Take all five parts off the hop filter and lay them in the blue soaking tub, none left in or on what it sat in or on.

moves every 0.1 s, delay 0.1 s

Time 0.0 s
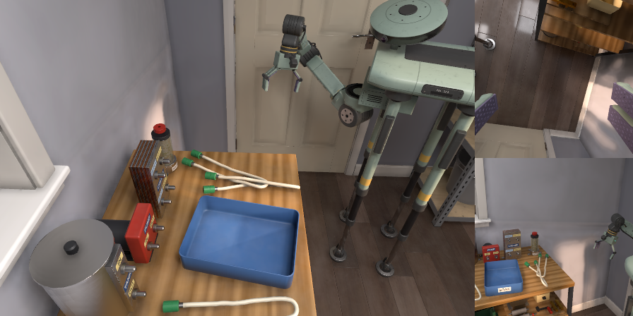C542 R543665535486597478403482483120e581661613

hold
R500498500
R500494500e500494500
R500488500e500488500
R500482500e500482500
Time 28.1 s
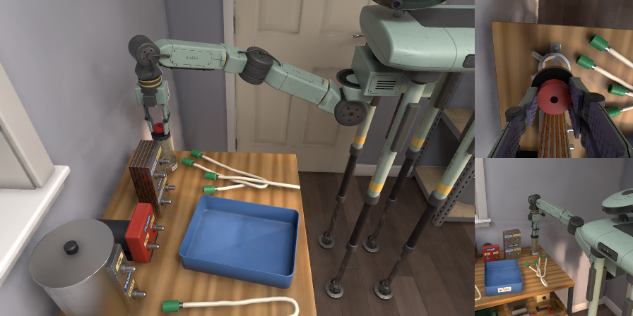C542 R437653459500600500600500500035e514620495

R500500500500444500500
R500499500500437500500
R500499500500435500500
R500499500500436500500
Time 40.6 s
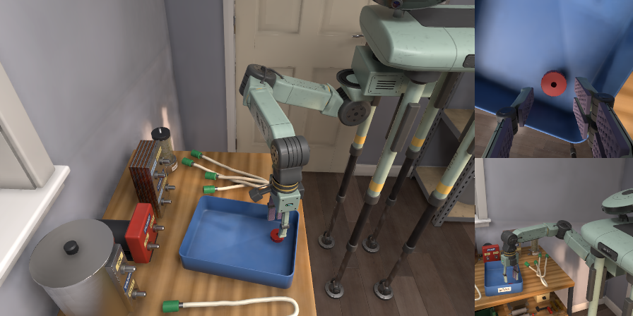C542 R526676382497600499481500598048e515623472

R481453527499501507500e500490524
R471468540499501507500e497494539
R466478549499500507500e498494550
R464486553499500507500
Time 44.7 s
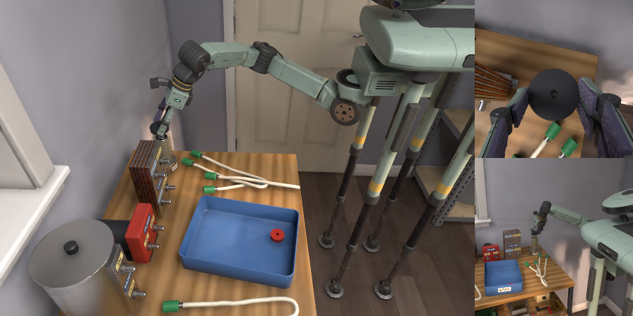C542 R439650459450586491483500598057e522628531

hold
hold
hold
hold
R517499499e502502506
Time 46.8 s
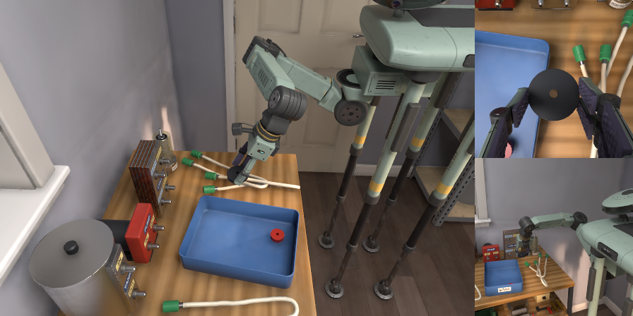C542 R502658407457590505510499600057e518612493

R524527448499506498500
R517541462499506498500
R511553475499506499500
R505554490
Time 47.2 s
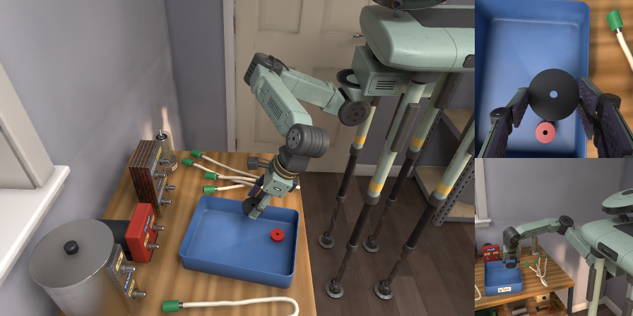C542 R511669386460591509518499598057e519616470

R502547497499501499500
R500535501499500499500
R499522501499500500514
R499510500
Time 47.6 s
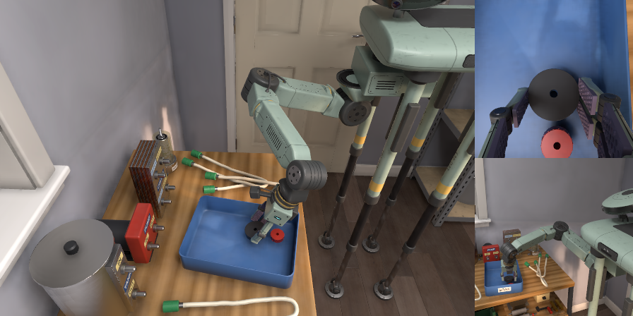C542 R512688384460591509522499598057e516624466

R500503500
hold
hold
hold
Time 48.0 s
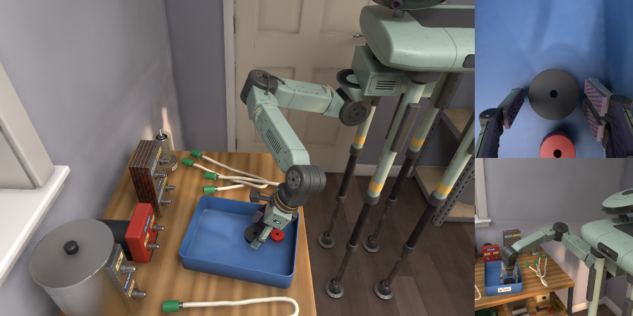C542 R512691384460591509521500598071e516626466

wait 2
R500483500
R500464500
R499445501501498503500e508477504
R497439505501496506506
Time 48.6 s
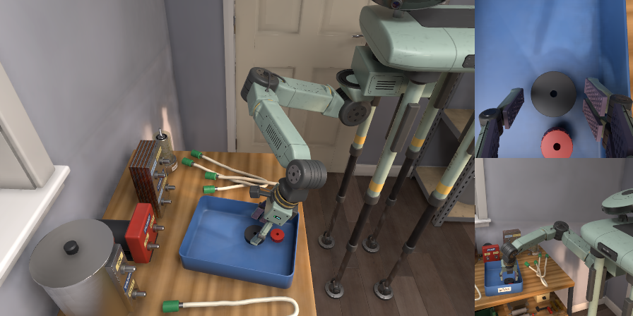C542 R512684384460591509521500598071e517622466

R490445519502494508500
R481457537502493510500e498486539
R474474552502494510500e492498554
R470488558501495509500e493502563
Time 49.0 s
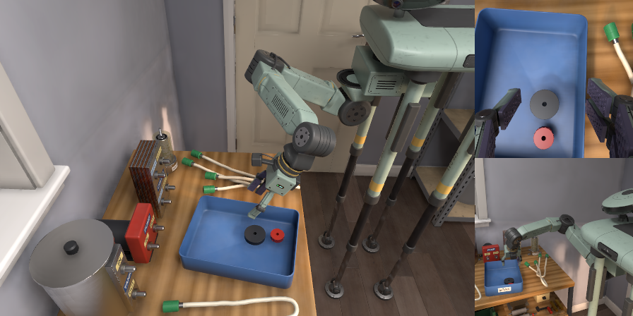C542 R509662391450586507514500599077e519613475

R469495561501495509500
R469497561501494508500
R470497562501495508500
R470497560501495508500
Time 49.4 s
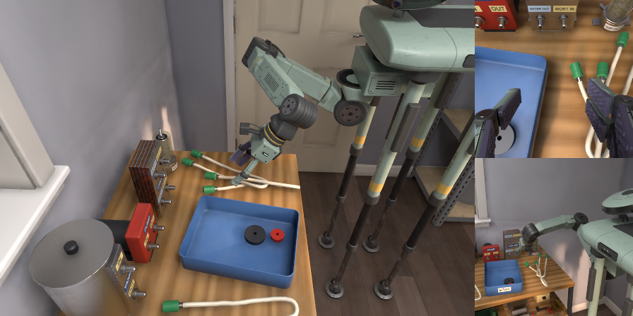C542 R497658416439579503505500600077e518614503

R470497559500495509500
R469498561500495509500
R468499558500495508500e527524566
R464500555500494508500
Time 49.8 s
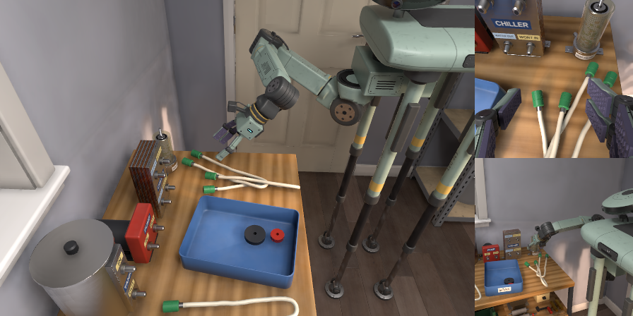C542 R485657440430571498498501600077e527618532

R456505545499494509500
R448511535499494510500
R443518518499494510500
R441522503499494510500e496522504
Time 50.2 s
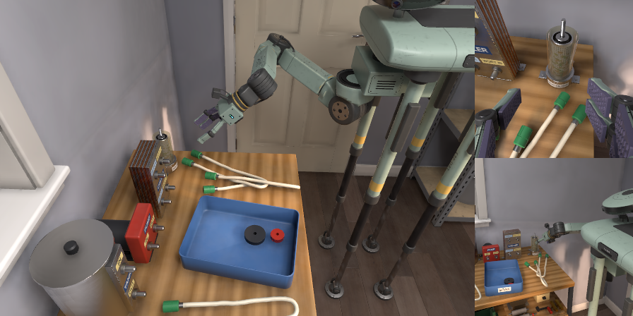C542 R467659460422562491489500599077e538631553

R442527494499496507500e486517491
R448529491e481516485
R461526491
R473519492
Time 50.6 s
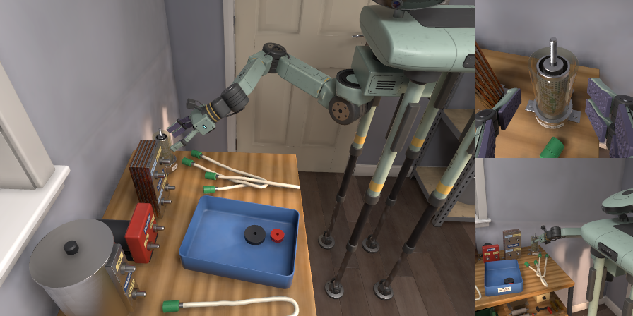C542 R444669461417555486483500599077e533640551

R487510495
R495503497
hold
hold
